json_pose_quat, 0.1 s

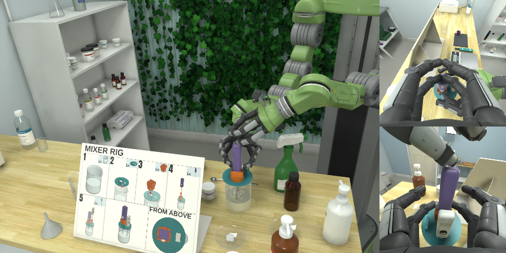R 795 23 196, 78 59 -21, 62 -77 13, 69, tips 19 -41 146, 18 45 145, -18 21 146, -18 -21 146. L 801 16 287, 53 -64 -56, -77 -63 -1, 0, tips 18 5 146, 18 -8 146, -18 -7 145, -18 6 145. Base. Camera 1424 572 769, -56 -69 -47, -75 66 -7
{"right": {"position": [0.795, 0.023, 0.196], "rotation": [0.162, -0.717, -0.298, -0.609], "gripper": 0.069, "thumb": [0.019, -0.041, 0.146], "index": [0.018, 0.045, 0.145], "middle": [-0.018, 0.021, 0.146], "ring": [-0.018, -0.021, 0.146]}, "left": {"position": [0.801, 0.016, 0.287], "rotation": [0.197, 0.797, -0.381, 0.426], "gripper": 0.000, "thumb": [0.018, 0.005, 0.146], "index": [0.018, -0.008, 0.146], "middle": [-0.018, -0.007, 0.145], "ring": [-0.018, 0.006, 0.145]}, "base": [0.000, 0.000, 0.000]}

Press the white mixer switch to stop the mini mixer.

{"right": {"position": [0.796, 0.022, 0.195], "rotation": [0.159, -0.717, -0.300, -0.609], "gripper": 0.070, "index": [0.018, 0.044, 0.144], "middle": [-0.018, -0.024, 0.117], "ring": [-0.018, 0.023, 0.117]}, "left": {"position": [0.802, 0.016, 0.273], "rotation": [0.198, 0.801, -0.380, 0.418], "thumb": [0.018, 0.002, 0.145], "index": [0.018, -0.005, 0.145], "middle": [-0.018, -0.004, 0.144], "ring": [-0.018, 0.004, 0.144]}}
